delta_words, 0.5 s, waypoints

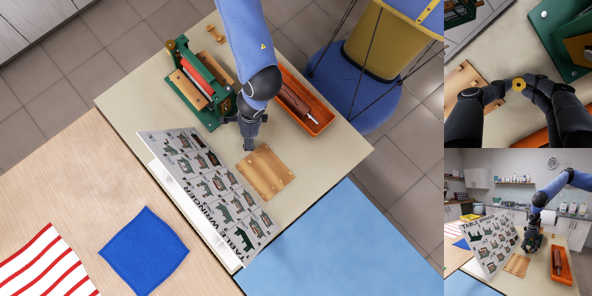R 49 1085 332, 0 100 0, -1 0 100, 19, tips 0 -23 176, 15 19 178, -15 18 178. Base. Camera 1107, -3 97 25, 100 3 0

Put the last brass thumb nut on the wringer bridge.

R up 37 ccw 1 close 15t500512496i500491497m500490497 B500500500
